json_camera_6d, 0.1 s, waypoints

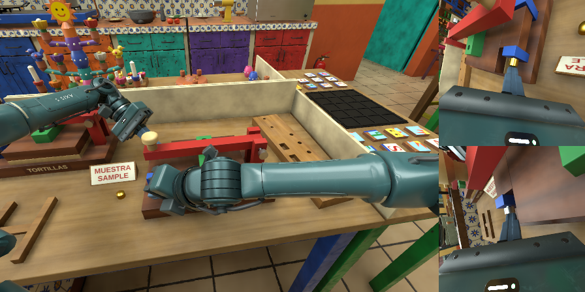R -139 103 448, -69 23 69, 70 49 52, 0. L -173 1 579, 70 71 8, -69 64 35, 0. Base. Head 20 38. Camera 423, 0 -79 -61
{"right": {"position": [-0.139, 0.103, 0.448], "rotation": [0.216, -0.838, 0.501, 0.695, 0.492, 0.524], "gripper": 0.000}, "left": {"position": [-0.173, 0.001, 0.579], "rotation": [-0.194, 0.301, -0.934, -0.689, 0.636, 0.348], "gripper": 0.000}, "base": [0.000, 0.000, 0.000], "head": [0.346, 0.659]}

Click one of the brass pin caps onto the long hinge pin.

{"right": {"position": [-0.138, 0.104, 0.445], "rotation": [0.239, -0.843, 0.483, 0.702, 0.493, 0.513], "gripper": 0.000}, "left": {"position": [-0.174, -0.001, 0.580], "rotation": [-0.218, 0.284, -0.934, -0.691, 0.631, 0.354], "gripper": 0.000}, "base": [0.000, 0.000, 0.000], "head": [0.330, 0.663]}
